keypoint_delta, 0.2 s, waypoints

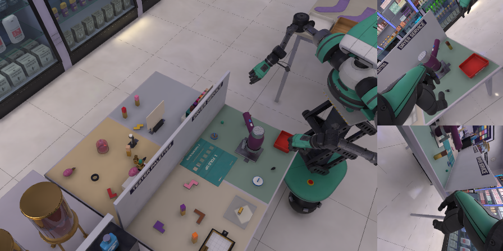R 423 1327 1426, -39 88 27, -55 1 -83, 14, tips 15 26 124, 15 67 125, 7 43 74, -10 40 66, -22 40 59. L 538 1231 864, 0 100 0, 77 0 -64, 11, tips 17 -28 106, 18 -66 108, 6 -43 74, -10 -40 66, -21 -39 60. Base. Camera 1397, 3 78 63, 100 -3 0

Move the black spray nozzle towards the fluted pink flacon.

R500500500503500504498500496t499500500i500500500m500500500r500500500l500500500 L476547499500501492499501505t500500501i500500499m499500500r500501500l500499500 B500500500
